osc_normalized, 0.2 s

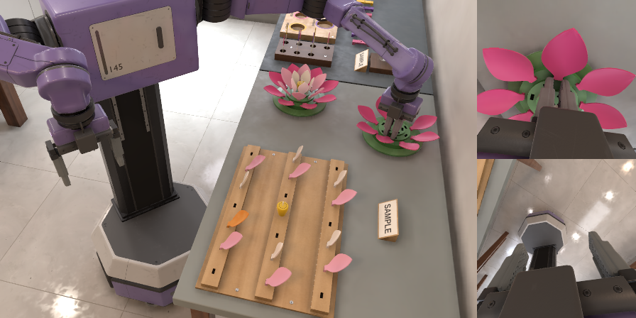R 420 -212 234, 0 0 -100, 0 -100 0, 94. L 497 564 42, 0 0 -100, -92 -39 0, 11. Base. Camera 1067 -276 840, -61 37 -70, 51 86 1

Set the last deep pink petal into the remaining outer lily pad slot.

[0.000, 0.000, 0.000, 0.000, 0.000, 0.000, -1.00, 0.003, 0.005, 0.008, 0.000, 0.000, 0.000, 0.85, 0.000, 0.000, 0.000]
